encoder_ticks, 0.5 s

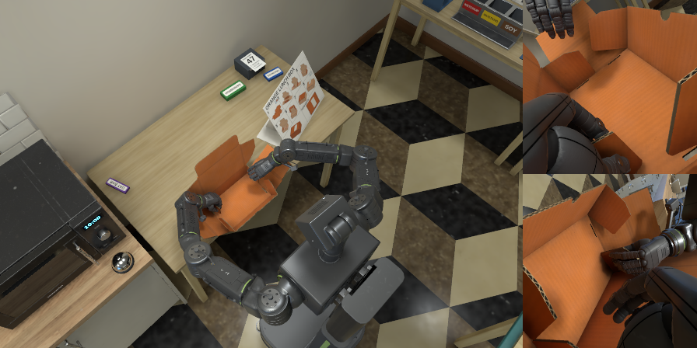R joints 45 53 -54 103 79 -51 -60, 534 -177 891, 45 -2 -89, 5 100 0, 45, tips 13 10 104, 18 68 105, 3 68 105, -11 69 103, -24 71 92. L joints 73 16 -99 46 131 -60 -76, 569 42 816, -12 -4 -99, 2 100 -5, 0, tips 16 -34 103, 18 -43 105, 3 -40 104, -10 -37 100, -21 -39 91. Torso joints 720. Base. Camera -106 399 2437, 36 -33 -87, -70 -71 -2
2559,2651,1437,3224,2942,1469,1367,45,13,10,104,18,68,105,3,68,105,-11,69,103,-24,71,92,2884,2228,920,2572,3540,1368,1179,0,16,-34,103,18,-43,105,3,-40,104,-10,-37,100,-21,-39,91,720,0,0,2048

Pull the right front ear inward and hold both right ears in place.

2490,2671,1433,3237,2894,1579,1313,45,13,11,104,18,67,105,3,68,105,-11,70,103,-23,70,92,2869,2196,919,2510,3550,1335,1167,0,20,-70,78,15,-21,92,5,-30,99,-10,-36,99,-23,-39,91,719,0,0,2048
